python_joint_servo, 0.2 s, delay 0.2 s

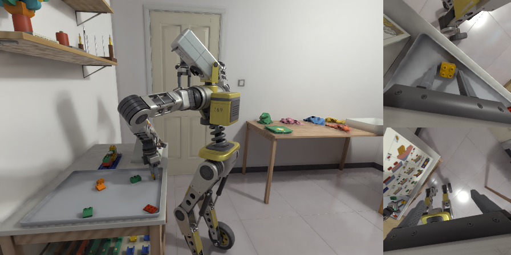R joints 148 46 -111 104 -48 103 -125, 345 -205 466, 0 0 -100, 0 -100 0, 110. L joints 77 93 -129 137 -123 54 -64, 174 308 28, -8 -12 -99, -90 43 2, 48. Torso joints 421. Base. Camera -447 936 503, 52 -82 -25, -84 -54 1
right.servo_j([2.580, 0.804, -1.944, 1.809, -0.829, 1.796, -2.183])
right.gripper.move(0.110)
left.servo_j([1.347, 1.623, -2.245, 2.386, -2.145, 0.944, -1.116])
left.gripper.move(0.048)
torso.move(0.421)
base.move(0.000, 0.000, 0.000)

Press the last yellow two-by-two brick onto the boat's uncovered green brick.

left.servo_j([1.341, 1.613, -2.250, 2.379, -2.155, 0.933, -1.107])
